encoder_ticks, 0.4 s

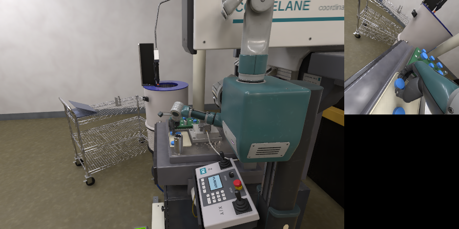R joints -29 38 43 102 16 -79 57, 266 -632 27, 0 0 -100, 17 -99 0, 24, tips 15 28 124, 23 67 125, 6 67 125, -10 40 62, -21 40 56. Torso joints 788. Base. Camera 293 559 610, -2 -93 -36, -100 3 -3
1719,2485,2538,3210,2234,1153,2701,24,15,28,124,23,67,125,6,67,125,-10,40,62,-21,40,56,788,0,0,2048

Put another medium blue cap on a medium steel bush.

1692,2526,2629,3258,2299,1070,2663,10,16,38,121,22,60,124,6,62,124,-9,41,58,-21,40,53,788,0,0,2048
